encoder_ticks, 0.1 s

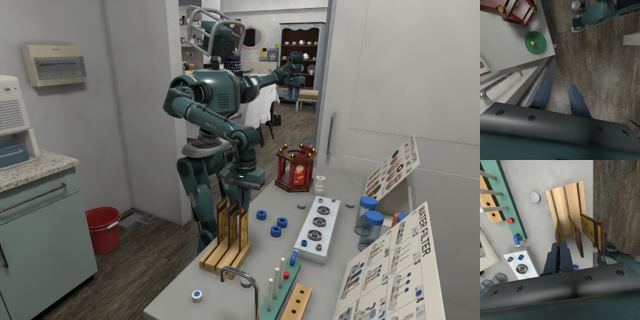R joints 100 49 -119 51 109 -77 -104, 559 -481 999, 0 0 -100, -98 -21 0, 4. L joints 133 84 -101 128 -66 111 -62, 290 340 1183, 0 0 -100, -94 34 0, 36. Torso joints 464. Base. Camera 982 -1077 1436, -55 75 -37, 80 60 1
3181,2608,696,2627,3284,1167,865,4,3561,2998,896,3503,1297,3315,1347,36,464,0,0,2048

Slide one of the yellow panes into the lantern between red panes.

3237,2609,667,2644,3299,1138,884,0,3561,2999,895,3504,1296,3314,1347,36,465,0,0,2048
